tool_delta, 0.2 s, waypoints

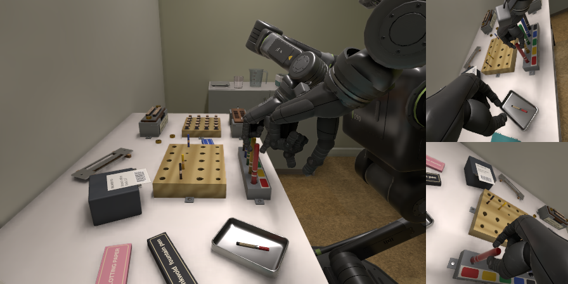R 117 258 581, 0 100 0, -97 0 26, 7, tips 16 31 124, 16 63 126, 7 43 67, -10 42 59, -21 40 54. L 140 179 342, 0 100 0, 57 0 -82, 5, tips 16 -32 124, 16 -62 125, 7 -43 75, -10 -40 66, -22 -39 60. Base. Camera 402, 0 39 92, 100 -1 0

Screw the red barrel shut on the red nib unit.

R500500500500500442501t499499500i500500500m500500502r500499505l500500501 L499501500500500500501t500500500i500500500m500500499r500499500l501500498 B500499500
